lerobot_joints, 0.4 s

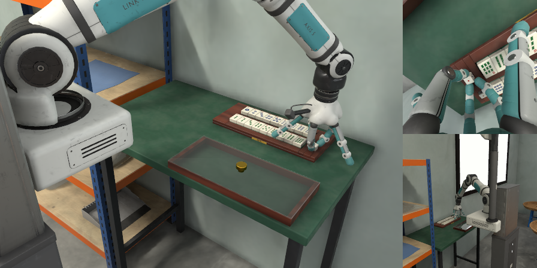R joints 24 59 73 7 46 -38, 667 -249 35, 6 7 -100, 99 15 7, 19, tips 0 -16 147, 105 -34 136, 11 14 146, -11 14 146, -109 -36 133. Torso joints 697. Base. Camera -209 -632 612, 63 58 -52, 68 -73 1
{"j1.pos": 24.3, "j2.pos": 59.2, "j3.pos": 73.3, "j4.pos": 6.8, "j5.pos": 46.1, "j6.pos": -37.7, "grip.pos": 12, "thumb_x.pos": 0.0, "thumb_y.pos": -16.3, "thumb_z.pos": 146.6, "index_x.pos": 104.9, "index_y.pos": -34.3, "index_z.pos": 136.2, "middle_x.pos": 11.3, "middle_y.pos": 13.7, "middle_z.pos": 146.4, "ring_x.pos": -11.0, "ring_y.pos": 14.2, "ring_z.pos": 146.1, "little_x.pos": -108.6, "little_y.pos": -35.6, "little_z.pos": 133.1, "t1.pos": 696.7, "forward.pos": 0.0, "left.pos": 0.0, "turn_left.pos": 0.0}

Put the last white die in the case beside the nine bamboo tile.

{"j1.pos": 22.3, "j2.pos": 60.0, "j3.pos": 71.8, "j4.pos": 0.5, "j5.pos": 47.5, "j6.pos": -31.0, "grip.pos": 14, "thumb_x.pos": 0.0, "thumb_y.pos": -18.7, "thumb_z.pos": 146.8, "index_x.pos": 106.7, "index_y.pos": -34.5, "index_z.pos": 135.5, "middle_x.pos": 12.3, "middle_y.pos": 15.2, "middle_z.pos": 146.4, "ring_x.pos": -12.3, "ring_y.pos": 15.4, "ring_z.pos": 146.3, "little_x.pos": -109.4, "little_y.pos": -35.6, "little_z.pos": 132.6, "t1.pos": 696.7, "forward.pos": 0.0, "left.pos": 0.0, "turn_left.pos": 0.0}
